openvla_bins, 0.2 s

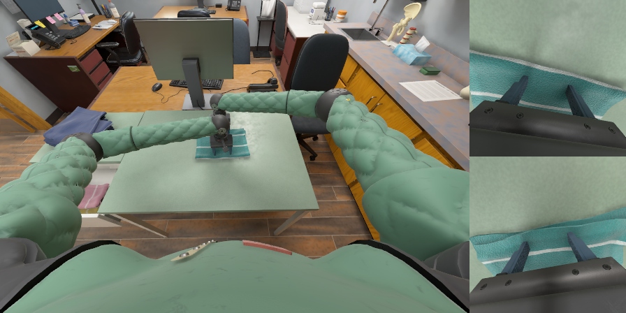R -81 -151 956, 0 58 82, 100 -7 5, 76. L -67 -22 865, 0 57 82, -100 6 -5, 76. Base. Head 0 54. Camera 1514, 0 -57 -82

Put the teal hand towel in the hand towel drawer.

128 128 128 128 128 128 176 128 128 128 128 128 127 175 128 128 128 128 128
